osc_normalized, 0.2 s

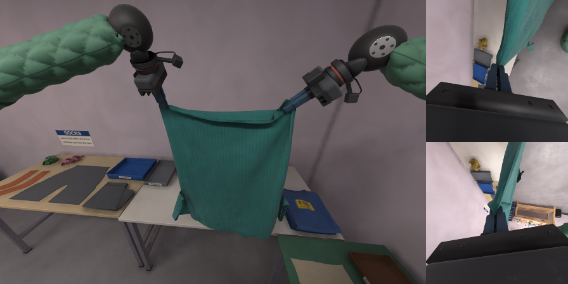R 637 -183 827, 29 65 -70, -92 1 -38, 3. L 639 231 828, 48 -1 -88, -88 1 -48, 4. Base. Head 6 26. Camera 159 9 928, 89 9 -44, 10 -99 0

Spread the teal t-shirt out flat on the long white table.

[-0.022, -0.001, 0.009, 0.000, 0.000, 0.000, 1.00, -0.024, 0.000, 0.010, 0.000, 0.000, 0.000, 1.00, 0.000, 0.000, 0.000, 0.000, 0.000]
